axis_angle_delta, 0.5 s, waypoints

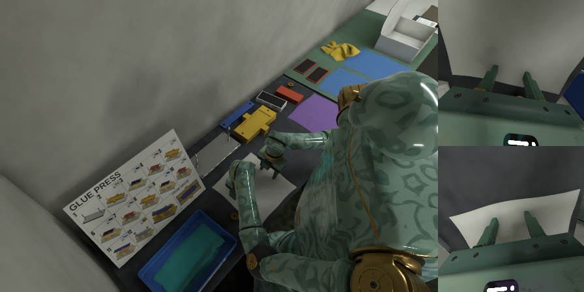R 240 -254 13, 0 0 -100, -84 55 0, 55. L 344 -102 13, 0 0 -100, -84 55 0, 54. Base. Camera 328 375 992, 12 -59 -80, -98 -20 0

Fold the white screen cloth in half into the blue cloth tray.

right position: 0.0 0.0 -0.3; rotation: 0.43 0.90 -0.07 0.1; gripper: 4.5
left position: 0.0 0.0 -0.2; rotation: -0.81 0.51 0.30 0.1; gripper: 4.4
base: 0.0 0.0 0.0
